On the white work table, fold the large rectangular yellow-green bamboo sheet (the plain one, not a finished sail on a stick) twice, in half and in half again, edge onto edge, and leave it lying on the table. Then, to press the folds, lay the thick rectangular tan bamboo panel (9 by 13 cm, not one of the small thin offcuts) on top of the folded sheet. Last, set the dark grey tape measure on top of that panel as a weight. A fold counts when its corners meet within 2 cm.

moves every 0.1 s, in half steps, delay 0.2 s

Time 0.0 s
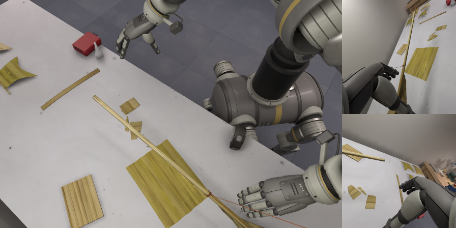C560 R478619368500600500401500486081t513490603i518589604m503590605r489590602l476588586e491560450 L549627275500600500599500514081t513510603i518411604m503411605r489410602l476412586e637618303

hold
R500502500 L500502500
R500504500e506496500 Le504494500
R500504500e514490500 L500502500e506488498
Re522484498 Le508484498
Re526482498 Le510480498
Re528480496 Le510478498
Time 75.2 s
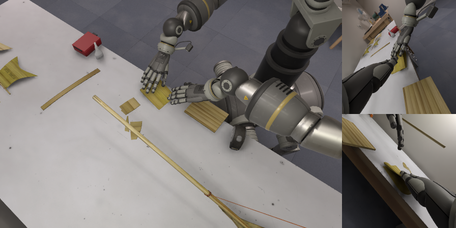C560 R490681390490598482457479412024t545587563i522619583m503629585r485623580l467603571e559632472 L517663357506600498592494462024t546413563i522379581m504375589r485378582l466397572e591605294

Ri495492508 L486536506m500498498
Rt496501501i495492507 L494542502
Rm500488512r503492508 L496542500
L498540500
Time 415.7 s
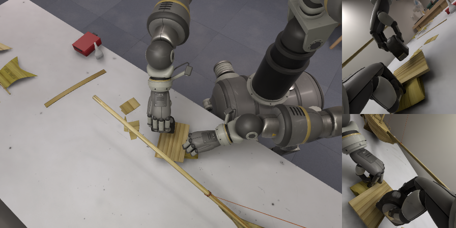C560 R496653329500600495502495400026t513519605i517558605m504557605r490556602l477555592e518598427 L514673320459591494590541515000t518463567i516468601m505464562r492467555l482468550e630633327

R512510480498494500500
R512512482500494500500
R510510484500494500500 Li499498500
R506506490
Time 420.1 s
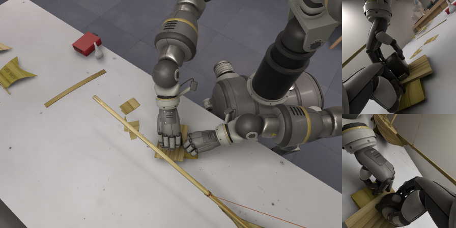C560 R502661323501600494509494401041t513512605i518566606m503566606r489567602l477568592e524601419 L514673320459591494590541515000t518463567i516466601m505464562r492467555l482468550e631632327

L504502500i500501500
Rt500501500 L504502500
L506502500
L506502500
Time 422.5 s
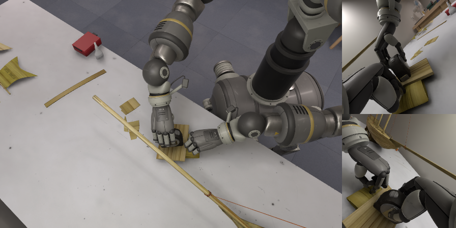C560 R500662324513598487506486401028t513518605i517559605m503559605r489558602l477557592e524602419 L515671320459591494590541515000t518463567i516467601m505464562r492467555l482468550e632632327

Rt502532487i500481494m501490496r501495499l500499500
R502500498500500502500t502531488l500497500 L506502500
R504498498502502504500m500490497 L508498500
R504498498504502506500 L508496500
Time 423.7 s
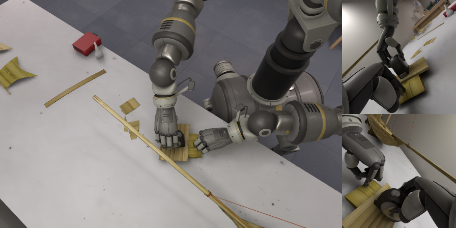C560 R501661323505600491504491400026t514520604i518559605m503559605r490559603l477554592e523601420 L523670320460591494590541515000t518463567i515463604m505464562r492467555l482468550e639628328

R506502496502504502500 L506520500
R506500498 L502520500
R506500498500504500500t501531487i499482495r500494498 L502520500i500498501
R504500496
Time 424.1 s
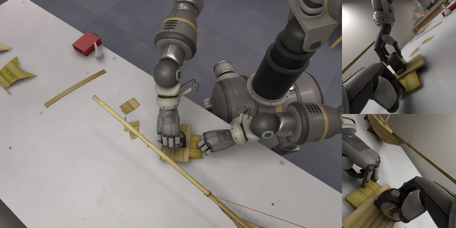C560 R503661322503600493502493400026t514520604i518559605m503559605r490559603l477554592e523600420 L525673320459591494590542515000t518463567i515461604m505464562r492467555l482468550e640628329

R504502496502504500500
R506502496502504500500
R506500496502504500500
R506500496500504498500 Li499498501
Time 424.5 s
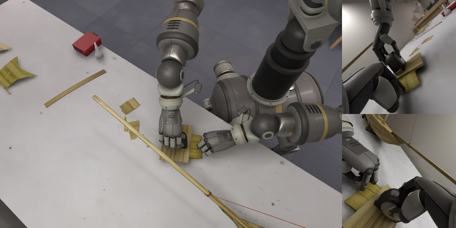C560 R504661322503600494499494400026t513520604i518559606m503559605r489558602l477554592e522600420 L525673320459591494590542515000t518463567i515461604m505464562r492467555l482468550e640628329

R506500496500504500500
R506502498502504500500
R504500496e496492498 Li499497501
R504502496e496492498
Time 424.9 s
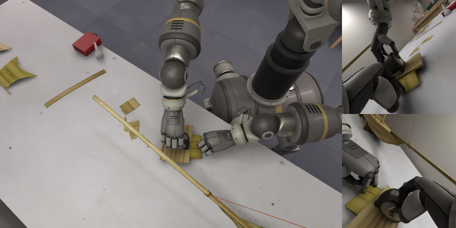C560 R506661321503600494496494400026t513520604i518559606m503559605r489558602l477554592e522599420 L525673320459591494590542515000t518463567i515461604m505464562r492467555l482468550e640628329

R500502498500502500500e500496500
hold
hold
hold
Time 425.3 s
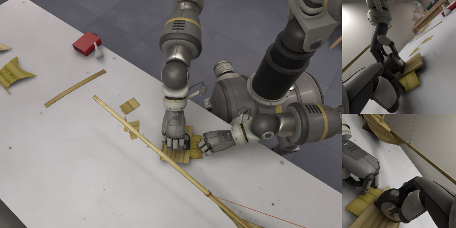C560 R506661321503600494495494400026t513520604i518559606m503559605r489558602l477554592e522598420 L525673320459591494590542515000t518463567i514460605m505464562r492467555l482468550e640628329

hold
Rt500531487
hold
Li499497501
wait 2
Rt499517496i499491498m500495499r501497499
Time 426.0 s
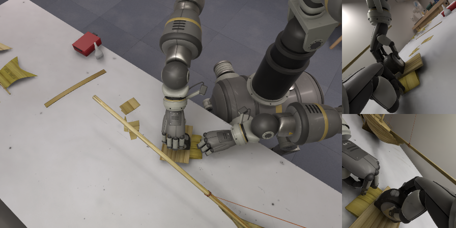C560 R506661321503600494495494400026t513520604i518559606m503559605r489558602l477554592e522598420 L525673320459591494590542515000t518463567i514460605m505464562r492467555l482468550e640628329

Rt501500500i500499500m500499500r500499500
Rt500499500i500501500m500501500r500501500l500501500
hold
Rt500501500i500501500m500502500r500502500l500502500
Rt500500499i500501500r500502500l500502500
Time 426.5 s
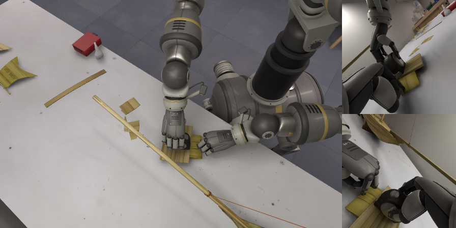C560 R506661321503600494495494400030t513517605i518560606m503560605r489559602l477555592e522598420 L525673320459591494590542515000t518463567i514460605m505464562r492467555l482468550e640628329

Rt500496500i500505500m500505500r500505500l500506500
Rt500492500i500508500m500508500r500508500l500511500
Rt500492500i500506500m500506500r500506500l500510500
Rt500497500l500508500
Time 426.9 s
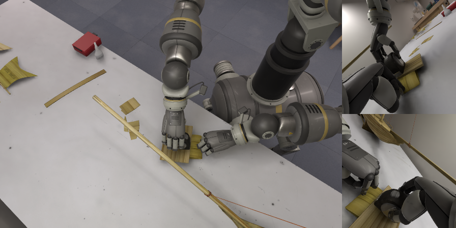C560 R506661321503600494495494400038t513514605i518564606m503565606r489564602l477561592e522598420 L525673320459591494590542515000t518463567i514460605m505464562r492467555l482468550e640628329

hold
Rt500502500
hold
L498510500i499496501
L498508500
L498506498
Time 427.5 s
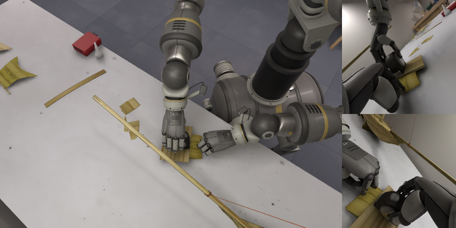C560 R506661321503600494495494400044t513511604i518567606m503568606r489567602l477569592e522598420 L525673320459591494590542515000t518463567i514460605m505464562r492467555l482468550e640628329

L498504498
hold
hold
Rt500502500i499498500m500498500r500498500l500499500
Rt500505500i499494500m500494500r500495500l500496500 Li499495501
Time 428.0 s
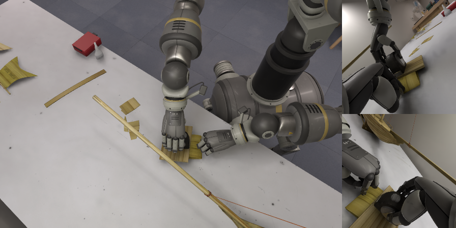C560 R506661321503600494495494400043t513511604i518567606m503567606r489567602l477569592e522598420 L525673320459591494590541515000t518463567i514460605m505464562r492467555l482468550e640628329

Rt500509500i500491500m500491500r500491500l500492500
Rt500511500i500489500m500489500r500489500l500490500
Rt500498500i500494500m500494500l500489500 Li499496501
Rt500500499m500499500r500495500l500496500
Rt501514497i500494498m500498499r500499500l500496500
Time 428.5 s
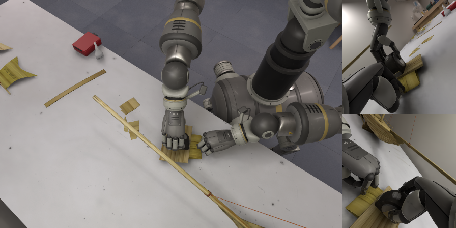C560 R506661321503600494495494400029t513517605i518559606m503558606r489558602l477560592e522598420 L525673320459591494590541515000t518463567i514460605m505464562r492467555l482468550e640628329

Rt502529491i500489496m501495497r500498500
Rt503536487i499484494m501492496r501496499 Li499495501
R502502496t503533488l501497499
R504502494500500502500i499482494m500491497r501495498e506508496
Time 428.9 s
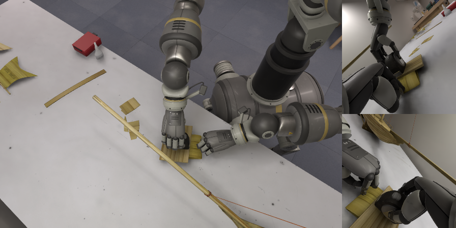C560 R506661321503600494495494400026t513518604i518558605m504557605r489556603l476555592e522598420 L525673320459591494590541515000t518463567i514460605m505464562r492467555l482468550e640628329

R506500494e508512498
R506500494500500502500t501532488l500499500e506510498
R506502492500500502500r500497499
R506502492500500502500
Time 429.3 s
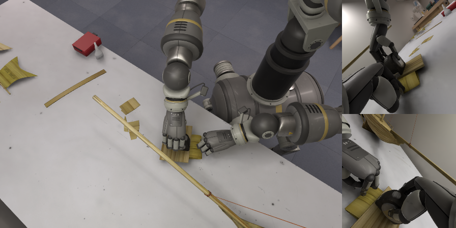C560 R507661320502600494495494400026t515518604i517558605m503557605r490555602l477554591e523600419 L525673320459591494590541515000t518463567i514460605m505464562r492467555l482468550e640628329

R506502494500500504500
R506502494
R506502494500500502500 Li499494501
R504502494500500502500
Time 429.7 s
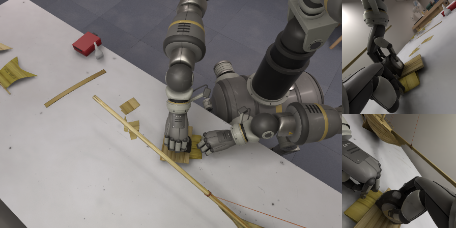C560 R508661319499600495495495400026t514519604i517558605m503557605r489556602l476554592e524600418 L525673320459591494590541515000t518463567i514460605m505464562r492467555l482468550e640628329

R502500496500500502500
Rt500525492i500486496m500494498r500498499
R500502500t500509498i500495499m500498499r500499500
Rt500499500i500501500m500501500r500501500l500501500
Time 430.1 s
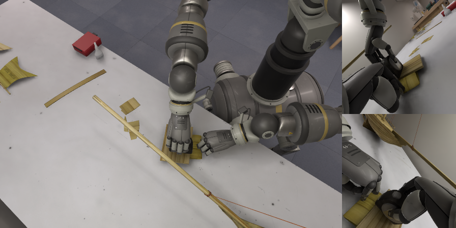C560 R509661318498600495496495400026t514519604i517558605m503557605r489556602l476554592e524600418 L525673320459591494590541515000t518463567i514460605m505464562r492467555l482468550e640628329

hold
Ri500501500m500501500r500501500l500502500 Li499494501
Rt500499500i500501500m500501500r500501500 Li499494501
Rt500498500i500503500m500503500r500503500l500503500 Li499493501
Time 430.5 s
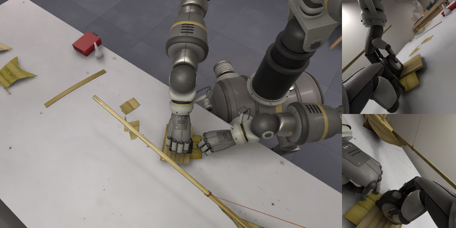C560 R509661318498600495495495400030t514516604i517560606m503559605r489557602l476555592e524600418 L525673320459591494590541515000t518463567i514460605m505464562r492467555l482468550e640628329

Rt500494500i500507500m500506500r500508500l500508500 Li499493501
Rt499494500i501508500m500508500r500510500l500511500 Li499493501
Rt499496500i501505500l501510500 Li499493501
Rt499499500i501501500l501507500 Li499493501
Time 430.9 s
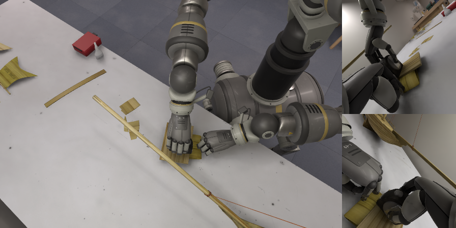C560 R509661318498600495495495400042t514511604i517567606m503565605r489565602l476565592e524600418 L525673320459591494590541515000t518463567i514458605m505464562r492467555l482468550e640628329

Rt499501500
Rl500501500 Li499494501
hold
hold
L500502500
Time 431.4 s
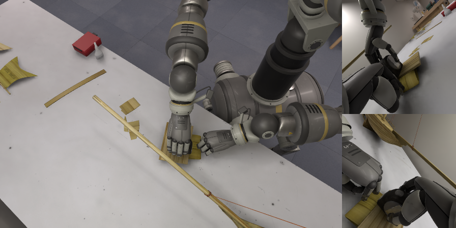C560 R509661318498600495495495400043t513511604i518567606m503567605r489568602l477569592e524600418 L525673320459591494590541515000t518463567i514457605m505464562r492467555l482468550e640628329

L500500500
L500498500
L502496500
L506496498i499496500
L508496498
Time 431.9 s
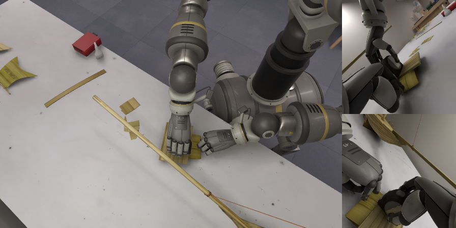C560 R509661318498600495495495400043t513511604i518567606m503567605r489568602l477569592e524600418 L525672320459591494590541515000t518463567i514456606m505464562r492467555l482468550e641628329

L510498498
L510502500i500502499
L508506500i501503499
L504506500
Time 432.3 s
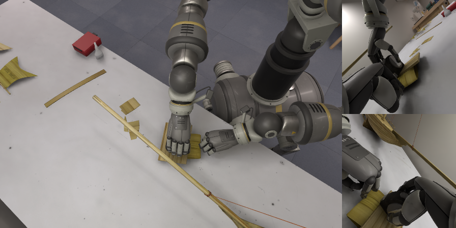C560 R509661318498600495495495400043t513511604i518567606m503567605r489568602l477569592e524600418 L527672320460591494590541515000t518463567i514456606m505464562r492467555l482468550e643627329

hold
L500502500
Li499499500
hold
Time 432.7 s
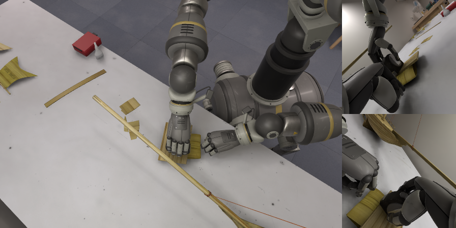C560 R509661318498600495495495400043t513511604i518567606m503567605r489568602l477569592e524600418 L528673320460591494590541515000t518463567i515462604m505464562r492467555l482468550e643627329

Rm501500500r501499500
R496500500500500494500t500501500m501499500
R492498500500500490500i500499500l500499500
R490498500498500488500t500505500i500497500r500499500
R492500500498500490500t500501500i500499500m500499500
R496500500500500494500
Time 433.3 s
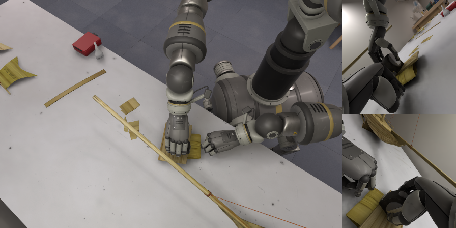C560 R507661318504600494495494400041t513513604i518566606m504567605r490567602l477568592e524600417 L528673320460591494590541515000t518463567i515462604m505464562r492467555l482468550e643627329

hold
hold
Rt500501500i500497500m500498500r500498500l500499500
Rt500505500i500494500m500495500r500495500l500495500
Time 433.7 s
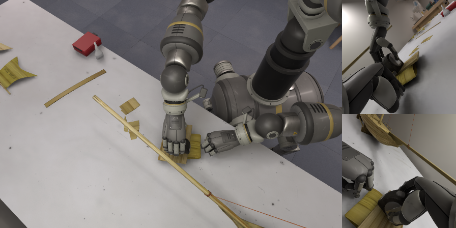C560 R507661318507600494495494400040t513513604i518566606m504566605r490566602l477568592e525600416 L528673320460591494590541515000t518463567i515462604m505464562r492467555l482468550e643627329

Rt500509500i500491500m500492500r500492500l500492500
Rt500511500i500489500m500490500r500490500l500490500
Rt500502500i500498500m500495500r500495500
Rt500502499i500496499m499500500r500495500l500495500
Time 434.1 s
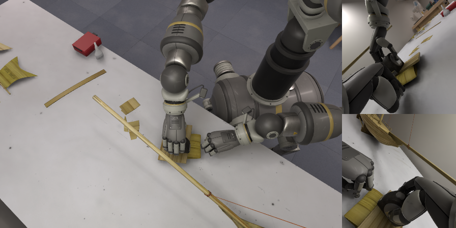C560 R507661318507600494495494400029t513518605i518560606m504559605r490559602l477560592e525600416 L528673320460591494590541515000t518463567i515462604m505464562r492467555l482468550e643627329

Rt501515496i499491497m500499498r500496500l500496500
Rt502527492i499485496m500495498
Rt503534487i499482494m500492497r500495498
Rr500494498
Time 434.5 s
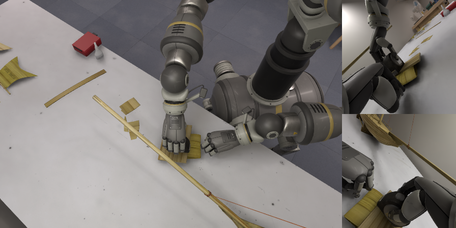C560 R507661318507600494495494400028t513518604i517559606m503558605r490555603l476555592e525600416 L528673320460591494590541515000t518463567i515462604m505464562r492467555l482468550e643627329

R500500502t503533487i500480494m500492497l501497499
R500500504r501495498
R500500506
Rl500499500
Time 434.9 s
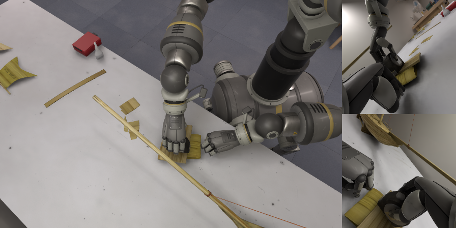C560 R507661318507600494495495400026t513519604i517559606m503557605r489555602l477554592e525600417 L528673320460591494590541515000t518463567i515462604m505464562r492467555l482468550e643627329

R500500504
hold
Rt500525492i499485496m501494499r500497499
Rt500509498i500495499m500498499r500499500
